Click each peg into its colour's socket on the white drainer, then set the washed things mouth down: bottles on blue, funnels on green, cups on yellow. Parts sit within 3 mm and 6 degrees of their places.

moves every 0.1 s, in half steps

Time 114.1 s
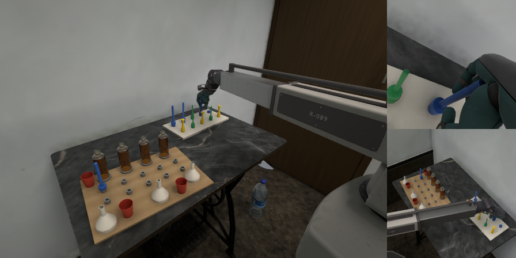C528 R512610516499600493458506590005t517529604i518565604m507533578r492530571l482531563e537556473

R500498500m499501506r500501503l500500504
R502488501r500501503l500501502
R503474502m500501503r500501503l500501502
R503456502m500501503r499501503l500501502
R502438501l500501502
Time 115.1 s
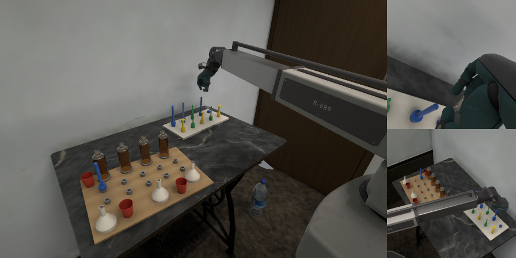C528 R512583516499600493458506590006t518530604i518565605m506536586r491531578l482533570e537534473

R502488501l500500501
Rl501500501
hold
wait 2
B503501500
B510502500
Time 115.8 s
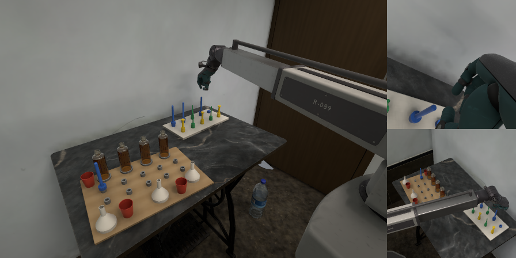C528 R512582516499600493458506590006t518530604i518565605m507536587r491531579l482532571e537532473

B515503500
B512503500
hold
hold
hold
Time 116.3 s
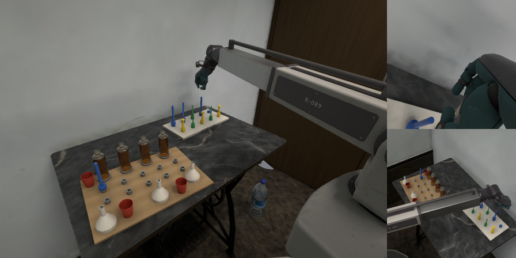C528 R509583520499600493458506590006t518530604i518565605m507536587r491532579l482532571e534532476

hold
hold
R486502474500504500500
R470502444500506500500
R459502420500508500500
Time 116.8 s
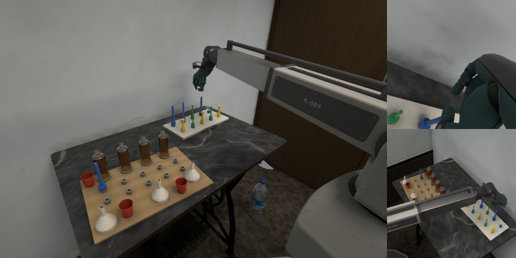C528 R505583512499600493460506592006t518530604i518565605m507536587r491532579l482532571e531533470

R453504412500510500500
R451504408501512498500
R451504408499512497500
R449504409498510499500
R449504409500510500500
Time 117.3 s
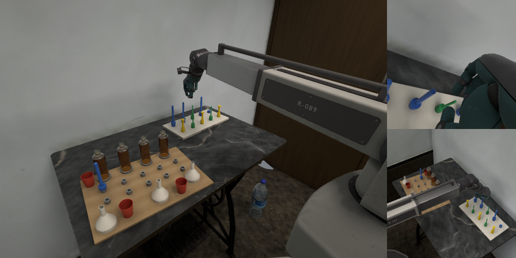C528 R491584487499600493470506595006t518530604i518565605m507536587r491532579l482532571e518534446

R449504409500510500500
R451506408498510499500
R451506408498510499500
R451504410500510500500
R451504410500510500500
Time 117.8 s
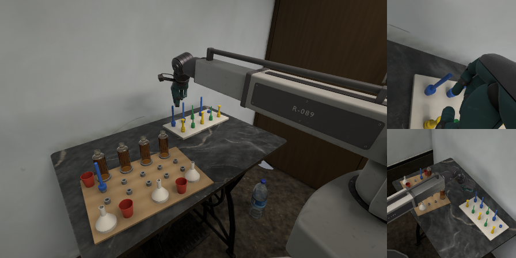C528 R477585462499600494480505598006t518530604i518565605m507536587r491532579l482532571e505535422

R451504408498510499500
R449504409498510499500
R449504409498512499500
R451504410498512499500
R452504409500510500500
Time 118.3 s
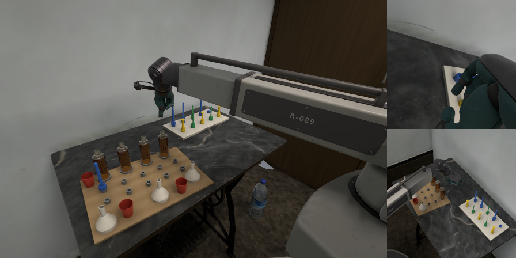C528 R463587437499600494490506599006t518530604i518565605m507536587r491532579l482532571e492536399

R452504409500510500500
R449504409498510499500
R448504411498510499500
R451504410498510499500
R452504409500510500500
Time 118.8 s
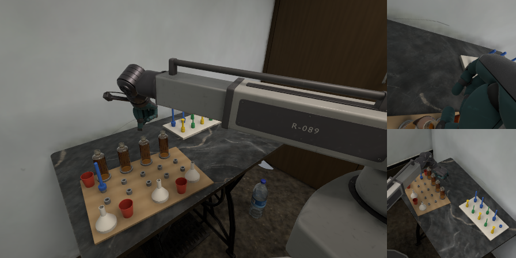C528 R449588411499600495500505600006t518530604i518565605m507536587r491532579l482532571e478537377

R449504409499510502500
R448504411497510501500
R449504409498510499500
R451504410498510499500
R453504412498510499500
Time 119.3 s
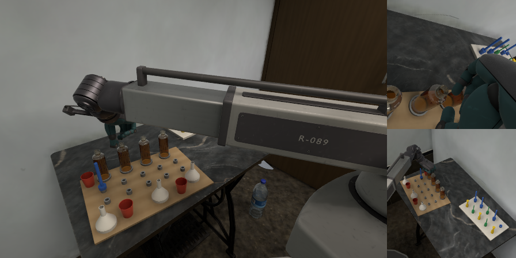C528 R436589386499600495510505599006t518530604i518565605m507536587r491532579l482532571e463538356

R453504414500510500500
R455506420500510500500
R464512435498508499500
R473518454498506499500
R487512477
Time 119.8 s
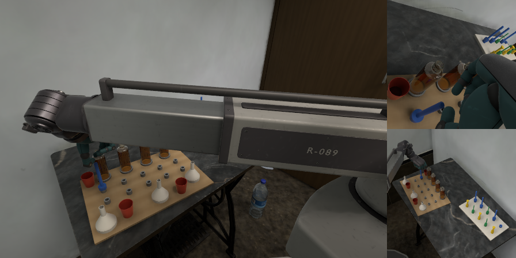C528 R426592368499600496518504598006t518530604i518565605m507536587r491532579l482532571e451541339

R497504493
hold
hold
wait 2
R499500504
hold
